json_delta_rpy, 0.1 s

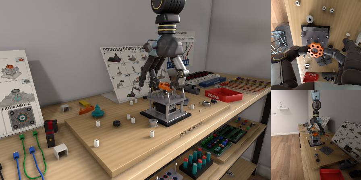R 496 319 137, 0 -1 -100, 100 9 0, 46, tips 0 -37 160, 30 95 176, 0 32 160, -30 95 176. Camera 74 726 293, 80 -53 -29, -55 -83 -1

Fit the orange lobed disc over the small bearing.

{"arm": {"position": {"x": 0.1, "y": -0.4, "z": -1.2}, "grip": 0.20}}
